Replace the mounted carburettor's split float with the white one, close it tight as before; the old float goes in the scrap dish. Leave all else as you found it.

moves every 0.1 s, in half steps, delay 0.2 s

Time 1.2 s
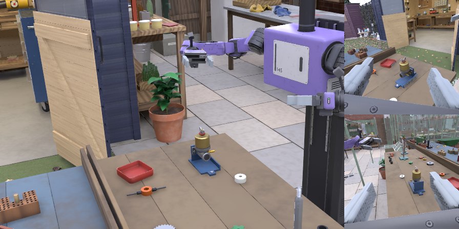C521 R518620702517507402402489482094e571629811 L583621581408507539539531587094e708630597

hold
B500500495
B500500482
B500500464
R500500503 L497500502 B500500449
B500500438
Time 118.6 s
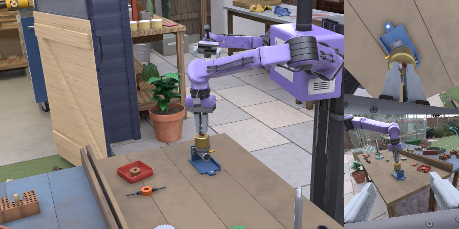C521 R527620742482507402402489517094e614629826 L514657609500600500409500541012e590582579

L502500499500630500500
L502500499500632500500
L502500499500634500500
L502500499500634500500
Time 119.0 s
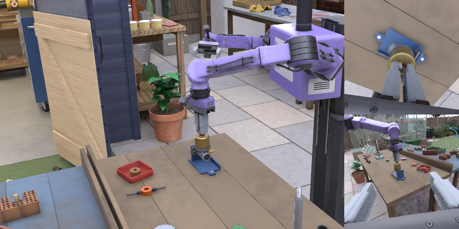C521 R527620742482507402402489517094e614629826 L514657609500600500456500590012e589582579

L502500499500634500500
L502500499500634500500
L502500499500634500500
L502500499500634500500
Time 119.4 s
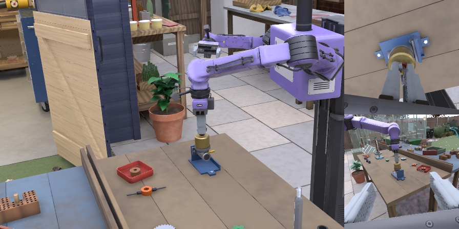C521 R527620742482507402402489517094e614629826 L514657609500600500531500595012e589581579

L502500499500634500500
L502500499500634500500
L502500499500634500500
L502500499500632500500
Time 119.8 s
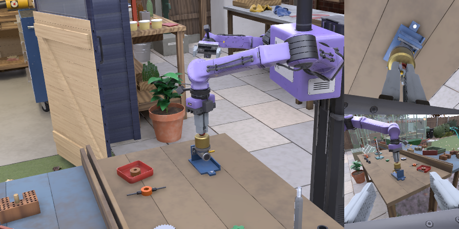C521 R527620742482507402402489517094e614629826 L514657609500600500588500547012e589581579

L502500499500610500500
L502500499500570500500
hold
hold
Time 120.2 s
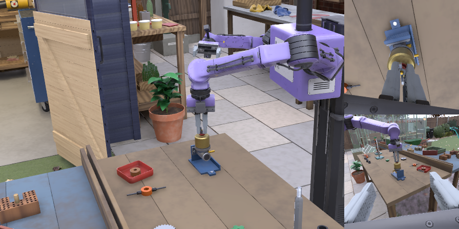C521 R527620742482507402402489517094e614629826 L514657609500600500598500479012e590581579

hold
hold
L502500499500532500500
L502500499500556500500
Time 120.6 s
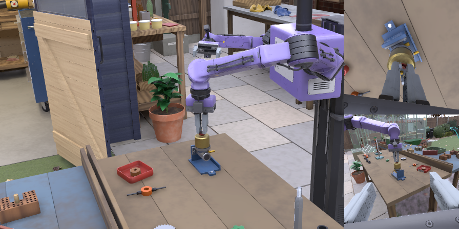C521 R527620742482507402402489517094e614629826 L514657609500600500596500471012e590581579

L502500499500554500500
hold
hold
hold
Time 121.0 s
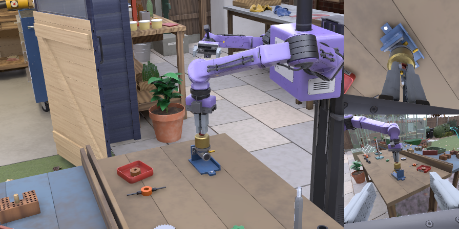C521 R527620742482507402402489517094e614629826 L514657609500600500587500450012e590581579

hold
L502500499500504500540
L502500499500504500540
L500500500500502500533
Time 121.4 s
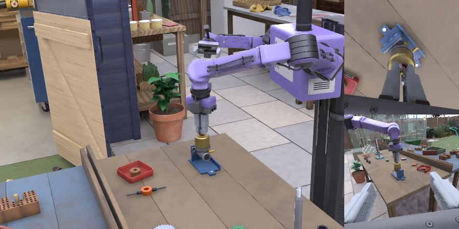C521 R527620742482507402402489517094e614629826 L514657609500600500585500448013e590581579

hold
hold
hold
hold
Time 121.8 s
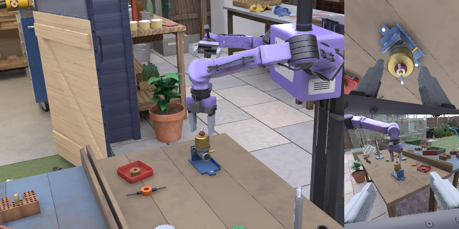C521 R527620742482507402402489517094e614629826 L514657609500600500585500447060e590581579

L502478499500500500534
L502458499
L507436502498500507500
L515428504496500515500
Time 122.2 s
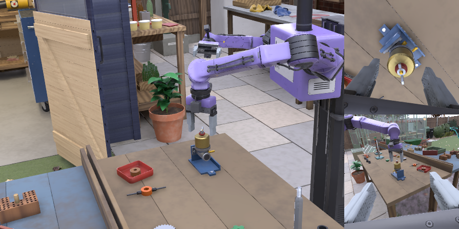C521 R527620742482507402402489517094e614629826 L514655609500600500585500447094e590580579

L524430505494500526500
L528438504493500535500
L532444506491500539500
L535446507491500541500
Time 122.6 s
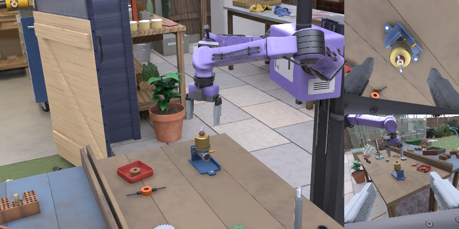C521 R527620742482507402402489517094e614629826 L516644609490599497584507446094e599577576

L536446509491500541500
L537446510491500541500
L536448509492500540500
L533452508493500537500
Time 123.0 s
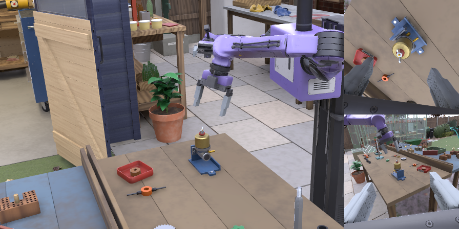C521 R527620742482507402402489517094e614629826 L522635610466594492580524446094e613580570

L526460508494500532500e546544479
L520470507495500524500e531536485
L511482505e515526489
L506490501498500507500
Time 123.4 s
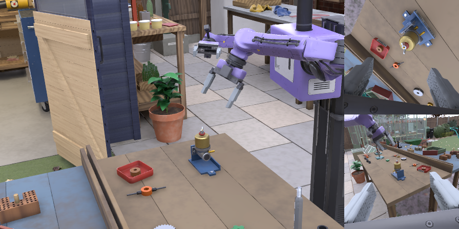C521 R527620742482507402402489517094e614630826 L527627612447584488574538444094e622586566

hold
hold
hold
hold
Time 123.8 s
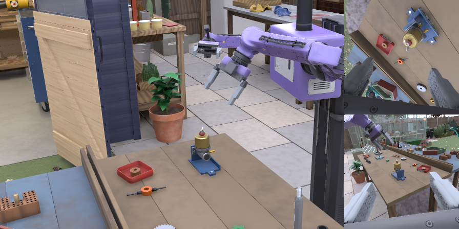C521 R527620742482507402402489517094e614629826 L528625612443582487572541444094e623588565

hold
hold
hold
hold
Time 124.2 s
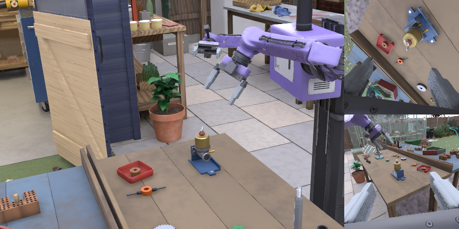C521 R527620742482507402402489517094e614629826 L528625612444582487572541444094e623588565

hold
hold
hold
hold
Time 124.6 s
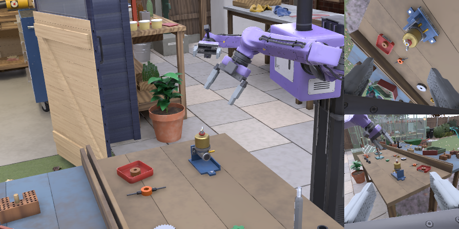C521 R527620742482507402402489517094e614629826 L528625612444582487572541444094e623588565

done
